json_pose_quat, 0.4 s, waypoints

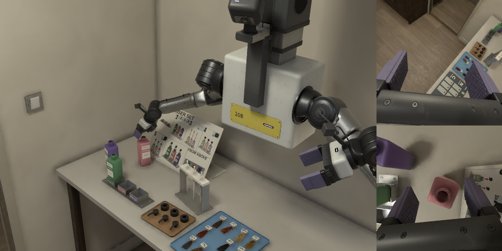R -83 -775 192, 9 -51 -86, -99 -16 0, 75. L 389 354 687, 43 -75 -51, -86 -51 3, 94. Base. Camera 1307 767 1313, -66 -59 -46, -67 75 1
{"right": {"position": [-0.083, -0.775, 0.192], "rotation": [0.172, 0.735, -0.623, 0.204], "gripper": 0.075}, "left": {"position": [0.389, 0.354, 0.687], "rotation": [0.257, 0.759, -0.421, 0.424], "gripper": 0.094}, "base": [0.000, 0.000, 0.000]}

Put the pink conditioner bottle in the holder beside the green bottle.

{"right": {"position": [-0.084, -0.775, 0.162], "gripper": 0.050}}
